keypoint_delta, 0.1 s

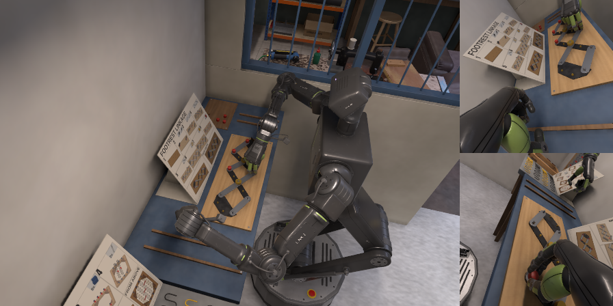R 163 1114 989, 0 100 0, -56 0 -83, 7, tips 14 35 124, 24 55 126, 6 59 125, -10 43 56, -22 42 51. L -89 1031 630, 1 100 0, 17 0 -99, 18, tips 17 -24 106, 17 -70 108, 6 -43 74, -10 -40 66, -21 -39 60. Base. Camera 1950, 3 71 70, 100 -4 0

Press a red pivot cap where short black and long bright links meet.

R500495500495500494504500506t504522491i497489496m500490495r500500500l500500500 L500500500501499496500499505t500501500i500499500m500500500r500500500l500500500 B500500500
